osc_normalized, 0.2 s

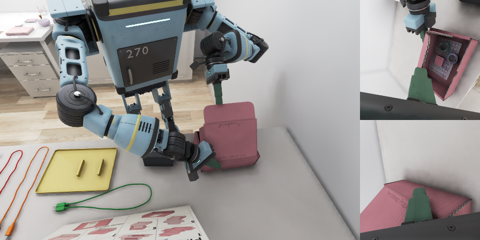R 585 57 68, 35 69 -63, -7 -66 -75, 0. L 438 134 244, 69 -22 -68, -65 21 -73, 0. Base. Camera 816 -231 693, -59 32 -74, 46 89 1

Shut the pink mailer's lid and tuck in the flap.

[0.000, 0.000, 0.000, 0.000, 0.000, 0.000, 1.00, -0.051, 0.015, -0.071, -0.010, -0.046, -0.001, 1.00, 0.000, 0.000, 0.000]
